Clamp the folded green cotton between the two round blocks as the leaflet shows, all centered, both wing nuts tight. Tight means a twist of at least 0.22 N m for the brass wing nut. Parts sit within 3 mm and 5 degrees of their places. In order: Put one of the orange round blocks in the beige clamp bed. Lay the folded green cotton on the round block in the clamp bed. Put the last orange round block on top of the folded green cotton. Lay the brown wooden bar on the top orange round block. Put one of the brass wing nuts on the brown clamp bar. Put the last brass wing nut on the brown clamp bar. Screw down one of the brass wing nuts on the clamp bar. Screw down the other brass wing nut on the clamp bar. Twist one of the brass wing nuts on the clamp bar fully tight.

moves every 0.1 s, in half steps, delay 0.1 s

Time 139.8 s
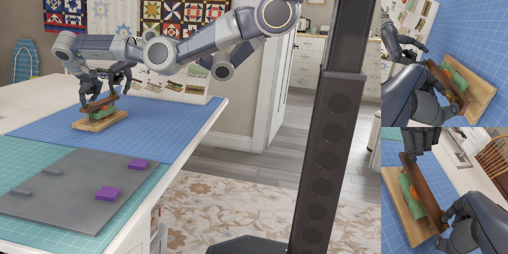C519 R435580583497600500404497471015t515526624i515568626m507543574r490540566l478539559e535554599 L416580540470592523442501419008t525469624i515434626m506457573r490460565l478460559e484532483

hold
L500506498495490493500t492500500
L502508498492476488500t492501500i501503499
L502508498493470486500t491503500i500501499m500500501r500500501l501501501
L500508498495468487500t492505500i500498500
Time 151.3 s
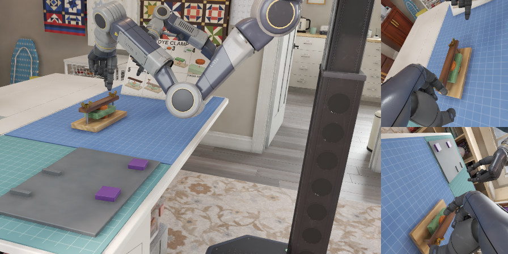C519 R455559585466594501497500400039t515510625i515584625m506543574r490540566l479539559e537548611 L439560520500600500540500408015t515474624i515432625m506457574r490460566l479461560e501556468

hold
hold
hold
hold
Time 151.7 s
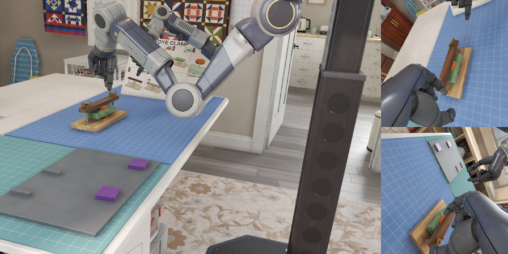C519 R455560585466594501497500400039t515510625i515584625m506543574r490540566l479539559e537548611 L439560520500600500540500408015t515474624i515432625m506457574r490460566l479461560e501556468

hold
hold
hold
hold
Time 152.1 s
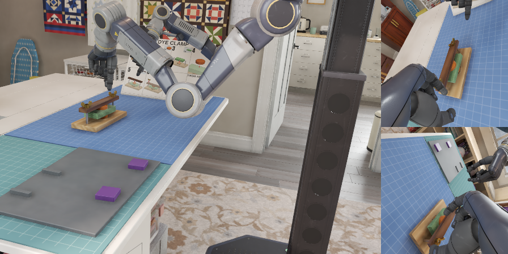C519 R455560585466594501497500400039t515510625i515584625m506543574r490540566l479539559e537548611 L439560520500600500540500408015t515474624i515432625m506457574r490460566l479461560e501556468

done
